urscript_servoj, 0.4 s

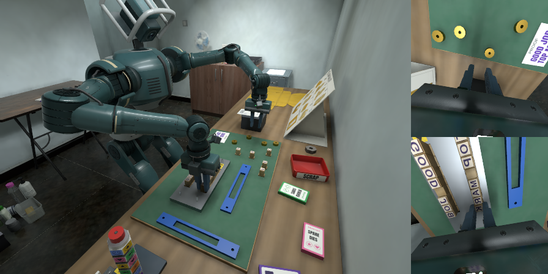R joints 103 57 -116 102 -89 71 -46, 468 -299 52, 7 0 -100, 100 -1 7, 16. L joints 101 28 -112 81 -78 75 -40, 531 149 77, 0 0 -100, -100 0 0, 26. Torso joints 338. Base. Camera 686 -713 511, -38 77 -51, 90 43 -2
servoj([1.7916, 1.0007, -2.0301, 1.7878, -1.5591, 1.2311, -0.7962]) # right
rq_move(219) # right
servoj([1.7573, 0.4919, -1.9541, 1.4180, -1.3529, 1.3091, -0.7044]) # left
rq_move(195) # left
set_torso([0.338])
set_base([0.000, 0.000, 0.0000])

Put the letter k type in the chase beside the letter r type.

servoj([1.7816, 0.9600, -2.0307, 1.7189, -1.4913, 1.2666, -0.8430]) # right
rq_move(255) # right
servoj([1.7606, 0.4923, -1.9524, 1.4182, -1.3507, 1.3125, -0.7048]) # left
set_torso([0.337])
set_base([0.000, 0.000, -0.0002])
